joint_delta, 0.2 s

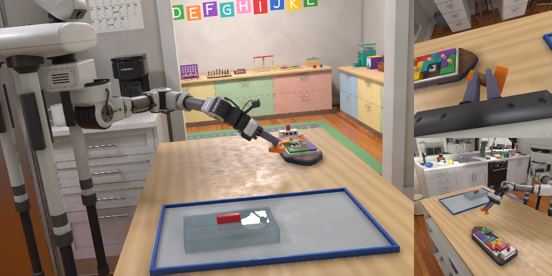R joints -63 87 93 119 144 65 -71, 842 32 118, 81 3 -59, 4 -100 0, 13. Torso joints 620. Base. Camera 639 -1359 525, -2 97 -26, 100 0 -9

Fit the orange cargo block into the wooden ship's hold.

R496494495442509523482488 T503 B500500500
